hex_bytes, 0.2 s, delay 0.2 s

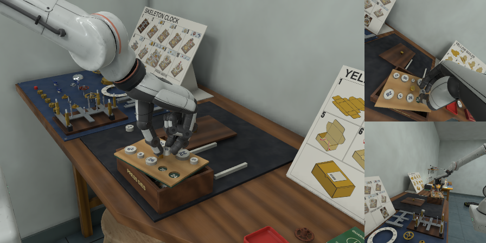R -33 425 725, 1 100 2, 87 -2 49, 12, tips 21 50 176, 34 83 178, 9 83 178, -14 59 84, -30 58 76. Base. Camera 555, 0 45 89, 100 -1 0

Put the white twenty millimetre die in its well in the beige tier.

7F67FE826800800800FFF800800800800800800800800800800800800800800800800800800
